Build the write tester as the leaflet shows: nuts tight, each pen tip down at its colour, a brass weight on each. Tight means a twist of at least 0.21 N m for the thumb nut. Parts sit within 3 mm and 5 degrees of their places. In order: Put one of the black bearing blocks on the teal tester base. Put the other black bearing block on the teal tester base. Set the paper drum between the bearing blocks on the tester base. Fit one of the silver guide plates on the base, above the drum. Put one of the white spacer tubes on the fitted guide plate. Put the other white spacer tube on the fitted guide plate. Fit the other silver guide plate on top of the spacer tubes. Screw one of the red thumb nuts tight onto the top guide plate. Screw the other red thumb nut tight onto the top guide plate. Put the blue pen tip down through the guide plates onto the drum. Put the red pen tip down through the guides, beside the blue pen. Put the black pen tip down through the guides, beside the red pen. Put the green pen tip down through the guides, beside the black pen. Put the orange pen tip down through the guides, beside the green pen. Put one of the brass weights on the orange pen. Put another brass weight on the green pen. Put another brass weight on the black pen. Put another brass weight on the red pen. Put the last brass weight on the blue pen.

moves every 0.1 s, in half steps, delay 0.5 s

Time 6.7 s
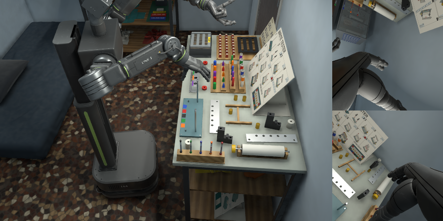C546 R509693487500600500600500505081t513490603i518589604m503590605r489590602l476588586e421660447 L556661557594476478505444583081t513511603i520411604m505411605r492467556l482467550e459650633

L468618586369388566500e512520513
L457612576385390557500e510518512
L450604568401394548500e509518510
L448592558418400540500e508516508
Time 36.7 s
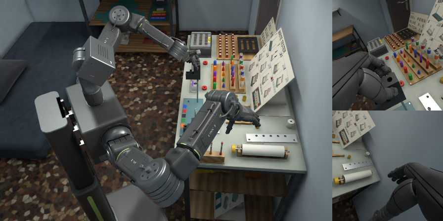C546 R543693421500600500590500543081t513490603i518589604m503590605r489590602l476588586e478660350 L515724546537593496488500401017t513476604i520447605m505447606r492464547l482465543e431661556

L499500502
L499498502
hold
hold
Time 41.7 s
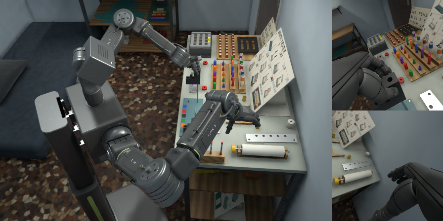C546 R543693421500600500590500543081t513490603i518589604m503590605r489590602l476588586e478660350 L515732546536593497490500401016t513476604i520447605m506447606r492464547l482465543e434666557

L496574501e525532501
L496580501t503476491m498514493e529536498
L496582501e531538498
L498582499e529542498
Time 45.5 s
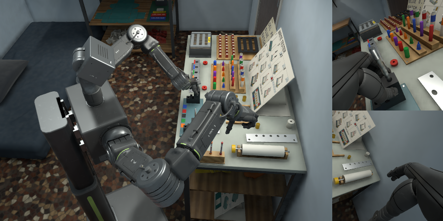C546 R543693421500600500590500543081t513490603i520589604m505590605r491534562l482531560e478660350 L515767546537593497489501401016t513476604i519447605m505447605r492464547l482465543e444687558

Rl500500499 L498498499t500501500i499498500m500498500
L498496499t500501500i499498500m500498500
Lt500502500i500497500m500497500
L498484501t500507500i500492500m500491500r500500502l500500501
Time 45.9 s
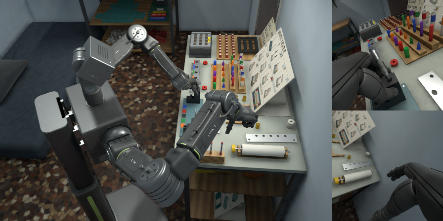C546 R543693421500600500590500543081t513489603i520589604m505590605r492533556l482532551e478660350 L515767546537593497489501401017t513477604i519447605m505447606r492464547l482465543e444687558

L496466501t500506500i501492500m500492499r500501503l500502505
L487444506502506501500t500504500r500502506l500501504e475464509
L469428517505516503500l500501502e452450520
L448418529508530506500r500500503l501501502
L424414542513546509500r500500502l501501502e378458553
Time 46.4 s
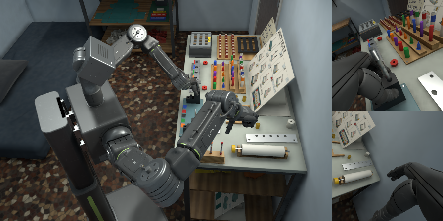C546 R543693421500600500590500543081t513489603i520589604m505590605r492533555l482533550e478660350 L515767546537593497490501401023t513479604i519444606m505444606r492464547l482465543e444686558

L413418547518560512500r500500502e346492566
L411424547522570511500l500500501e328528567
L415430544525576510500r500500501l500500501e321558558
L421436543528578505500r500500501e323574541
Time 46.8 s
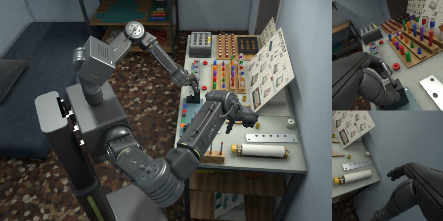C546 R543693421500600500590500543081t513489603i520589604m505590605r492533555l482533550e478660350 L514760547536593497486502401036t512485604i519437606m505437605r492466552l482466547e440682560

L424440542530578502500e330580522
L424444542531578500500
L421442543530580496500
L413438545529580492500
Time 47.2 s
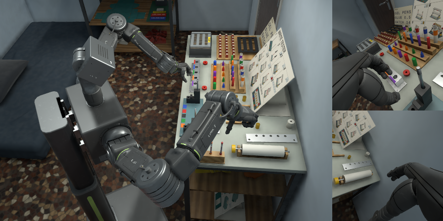C546 R543693421500600500590500543081t513489603i520589604m505590605r492533555l482533550e478660350 L501747554529595495458509410036t512485604i520436606m505436605r492466555l482468549e417678570

L408432549526576489500
L401426555523568487500
L408430550518556489500
L422440540512542490500
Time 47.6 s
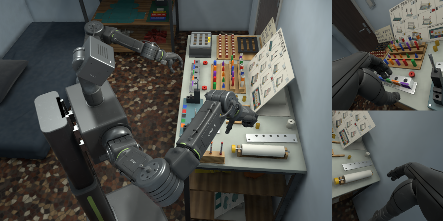C546 R543693421500600500590500543081t513489603i520589604m505590605r492533555l482533550e478660350 L489736561526597498423519439036t512485604i520436606m505436605r492466555l482468550e389690575

L445458526507528494500
L468476513
L485490506502506499500
hold
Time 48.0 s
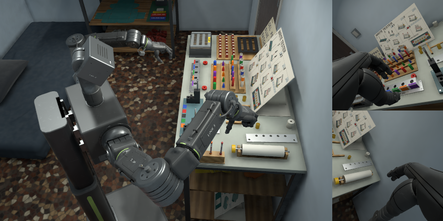C546 R543693421500600500590500543081t513489603i520589604m505590605r492533555l482533550e478660350 L474726569530595501407530480036t512485604i520436606m505436605r492466555l482468550e366704570

hold
hold
hold
hold
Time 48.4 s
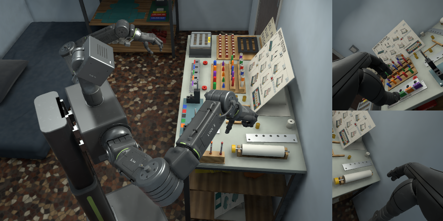C546 R543693421500600500590500543081t513489603i520589604m505590605r492533555l482533550e478660350 L464718575535594500406535499036t512485604i520436606m505436605r492466555l482468550e358710566

L499500498
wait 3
R500498492 L499498496
R503498481502502499500e493506491
R507496465504504499500e487510483
R509496452508506498500e478516475
R512498439510508499500e474524468
R513504428512508499500e471534462
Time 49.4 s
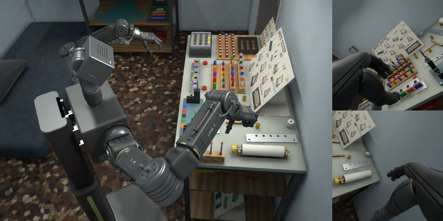C546 R543693421500600500590500543081t513489603i520589604m505590605r492533555l482533550e478660350 L464718575534594500406534500036t512485604i520436606m505436605r492466555l482468550e358710566

R515510421514506498500e472544460
R515516419516504500500e472554458
R513524422519502501500e476562459
R514534430521500500500e481570462
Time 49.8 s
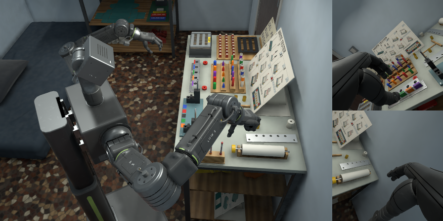C546 R544692415500600503591498541081t513489603i520589604m505590605r492533555l482533550e476662348 L464718575534594500406534500036t512485604i520436606m505436605r492466555l482468550e358710566

R515544442521496500500e491578467
R518552462521490500500e501582475 L498500501
R520558484521484500500e514586484
R521560509520478498500e528582494
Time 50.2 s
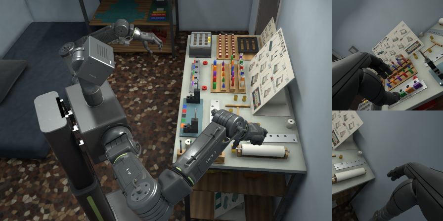C546 R547694403501599512593495537081t513489603i520589604m505590605r492533555l482533550e471669341 L464718575535594500406535500036t512485604i520436606m505436605r492466555l482468550e358710566

R520556534518472497500e540578503
R522550556515468494500e549568513
R521540577510464491500
R521530590505462488500e565542534
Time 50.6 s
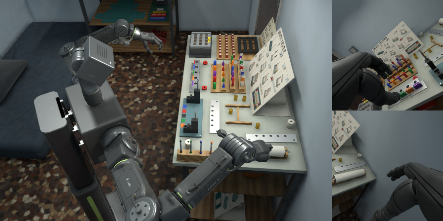C546 R550701394500597524591490539081t513489603i520589604m505590605r492533555l482533550e469681335 L464718575535594500406535500036t512485604i520436606m505436605r492466555l482468550e358710566

R517518597500460485500e572534542 Le502504501
R513506598495460483500e564504542 Le502506501
R510498595490462480500e560484545 Le502508501
R510488589487464477500e552466546
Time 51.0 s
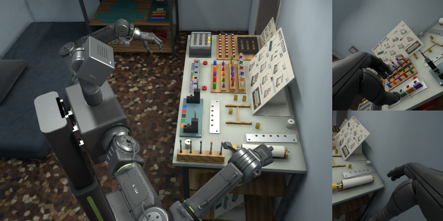C546 R554710400497594534584484552081t513489603i520589604m505590605r492533555l482533550e474694335 L464718575534594500406534500036t512485604i520436606m505436605r492466555l482468550e358710566

R509480576483468476500e548454545
R507476562480472474500e538452539
R507474548480476474500e526446532
R508474535481480476500e518448528
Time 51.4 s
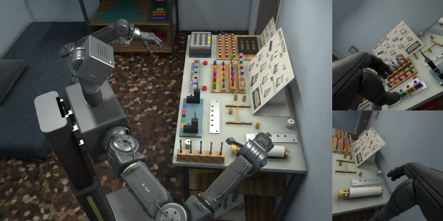C546 R557714416497594533569478569081t513489603i520589604m505590605r492533555l482533550e485700341 L464718575534594500406534500036t512485604i520436606m505436605r492466555l482468550e358711566

R508474523481484478500e513450525
R508476514482488480500e508454521
R507478509485490483500e504462515
R505482505488494487500e501468512
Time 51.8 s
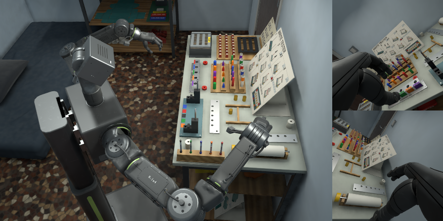C546 R559711428504597524552477582081t513489603i520589604m505590605r492533555l482533550e493694348 L464718575534594500406534500036t512485604i520436606m505436605r492466555l482468550e358711566

R502486501493496491500
R502492499496498495500
R499496498
hold
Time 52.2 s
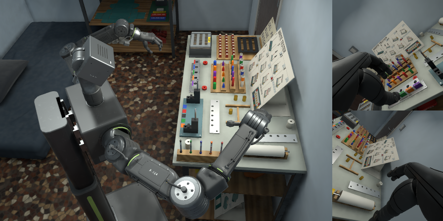C546 R561707432514598515541481589081t513489603i520589604m505590605r492533555l482533550e496686352 L464718575534594500406534500036t512485604i520436606m505436605r492466555l482468550e358711566

hold
hold
R498498499
R497498497
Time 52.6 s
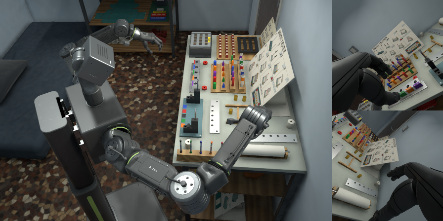C546 R562705432519598511538482591081t513489603i520589604m505590605r492533555l482533550e496682354 L464718575534594500406534500036t512485604i520436606m505436605r492466555l482468550e358711566

R495498497
hold
hold
R498498499
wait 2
R507522510498498501500t500503501i500494501m500497500
R517550522496496499500t500509501i500492501m500491500
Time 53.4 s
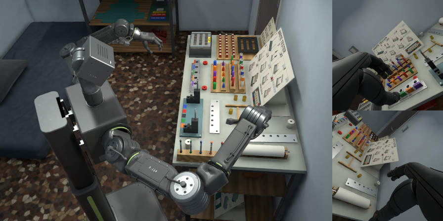C546 R562705432519598511538482591081t513489603i520589604m505590605r492533555l482533550e496682354 L464718575534594500406534500036t512485604i520436606m505436605r492466555l482468550e358711566

R527582536493494498500t500510501m500490500
R533602545493490498500t500505500i500495500m500495500e537508544
R537614550491486496500i500499500e545510556
R540620553488482495500t500508501i500495500m500496500r500500499
R540622553486480494500t500502500i500499500m500498500r500501500
R538624554483480492500t500507500i500497500m500497500
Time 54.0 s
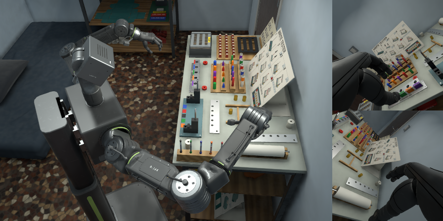C546 R563710434519598510537484592075t513495605i520582605m505584605r492533555l482533550e497682355 L464718575535594500406535500036t512485604i520436606m505436605r492466555l482468550e358711566

R538624554483480492500t500497500i500501500m500501500r500500501
R538622554485480492500t500497500e545548587
R535624551488482493500m500501500e539554587
R531620545492486494500i500501500e531560581
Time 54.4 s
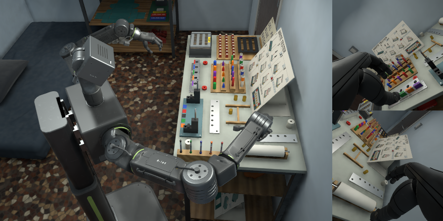C546 R570728443520598506529489595064t513502605i520578605m505579605r492533555l482533550e504684363 L464718575534594500406534500036t512485604i520436606m505436605r492466555l482468550e358711566

R524606535495490495500
R517582522
R507552510497498497500
hold
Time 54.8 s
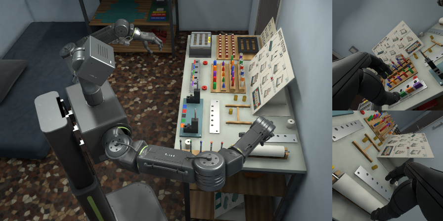C546 R577748451523597499518497598065t513501605i520578605m505579605r492534556l482533550e512691376 L464718575534594500406534500036t512485604i520436606m505436605r492466555l482468550e358711566

hold
hold
hold
R499520498
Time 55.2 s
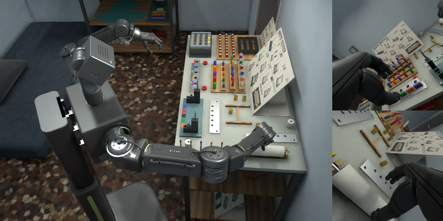C546 R581765457524597497512500599066t513500605i520578605m505579605r492534556l482533550e516700387 L464718575534594500406534500036t512485604i520436606m505436605r492466555l482468550e358712566

R500540500
R500556500502498499500
R500560500t500502500i500498500m500497500
R499558498t500507500i500492500m500492500
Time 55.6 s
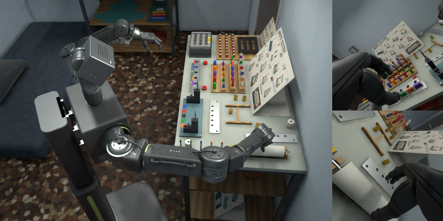C546 R581767457525597496512501599066t513500605i520579605m505579605r492534556l482533550e517702389 L464718575535594500406535500036t512485604i520436606m505436605r492466555l482468550e358712566

R499550498t500511500i500488500m500488500
R499534498t500510500i500489500m500488500
Rt500510500i500496500m500495500
R497506497t500501500i500499500m500499500
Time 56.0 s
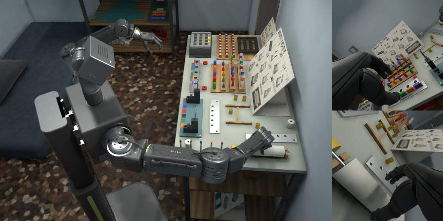C546 R582774457525597497512500599066t513500605i520578605m505579605r492534556l482533550e517705390 L464718575534594500406534500036t512485604i520436606m505436605r492466555l482468550e358711566

Rt501510499i500496500m500496499r500500498l500501499
Rt501517498i499491499m500491498l501500498
Rt502519497i499490499m500490497r500500497l501500498
Rt502521496i499487498m500486497l501500498
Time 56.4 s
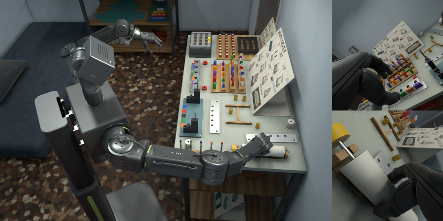C546 R582781458525597497511500599047t513509605i520568606m505568606r492534556l482533550e517711392 L464718575534594500406534500036t512485604i520436606m505436605r492466555l482468550e358711566

Rr500500498l501500498
R498484499t502523495i499487498m500486497r500500498
R498460499i499487498r500500498l500500498e503470497
R496426499500496500500t501524495r500500498l500500498
R492396500500490500500r500500498 L497498497
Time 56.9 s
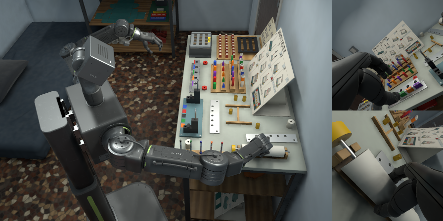C546 R582782457526597497511500599044t513511605i520567605m505568605r492534553l482533548e517712392 L464718575534594500406534500036t512485604i520436606m505436605r492466555l482468550e358712566

R480378503500484500500
R467374509500478500500r500501498l500501499
R452382513500474500500e492444473
R436394518500470500500e491446474
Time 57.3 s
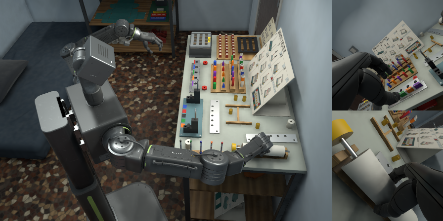C546 R582779457526597497511500599043t513511605i520567605m506567605r492533551l483533546e517710391 L464718575534594500406534500036t512485604i520436606m505436605r492466555l482468550e358712566

R419408523500466500500e491454475
R404424529500462500500r499501499l500501499e489462476
R395440531500456500500e490472480
R389454535501452502500
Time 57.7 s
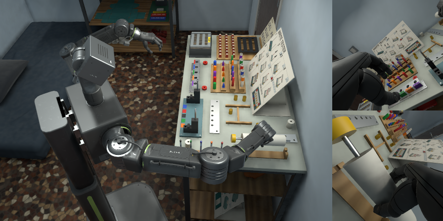C546 R579760458526597499502500600043t513511605i520566605m506567605r492534549l482533544e516701387 L464718575534594500406534500036t512485604i520436606m505436605r492466555l482468550e358711565

R390464537501450502500
R393470542501450502500
R400474544501450502500t501523495i499491498m499487496r500501499
R406474549500448500500
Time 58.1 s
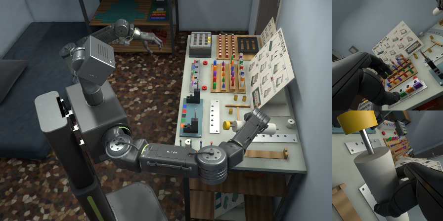C546 R566746463526596504483500599040t513512604i520564605m506566605r492535548l482534543e515693382 L464718575534594500406534500036t512485604i520436606m505436605r492466555l482468550e358711566

R411476554501448502500e510492543
R414476557501448502500
R420474562501448502500
R423474567500450500500
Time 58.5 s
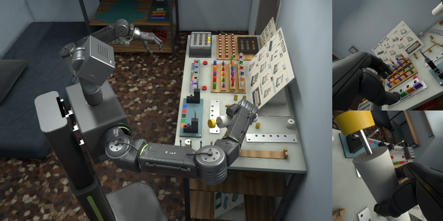C546 R549740470524596511457500590040t513512604i520564605m506566605r491535548l482535543e514690381 L464718575534594500406534500036t512485604i520436606m505436605r492466555l482468550e358711566

R428474576500450500500
R428472584500450500500e507496600
R428474593500450500500e501494614
R428480599500452500500e494494626
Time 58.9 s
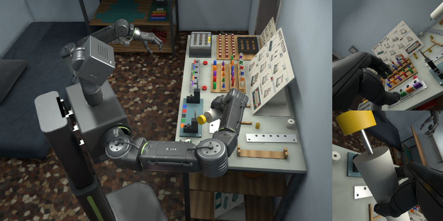C546 R534737479519597517433500574040t513512604i520564605m505566605r491536547l482535543e515689386 L464718575534594500406534500036t512485604i520436606m505436605r492466555l482468550e358712566

R432494600502458499500e487502626
R438508592502464501500
R447528579502470501500
R456548564502474499500
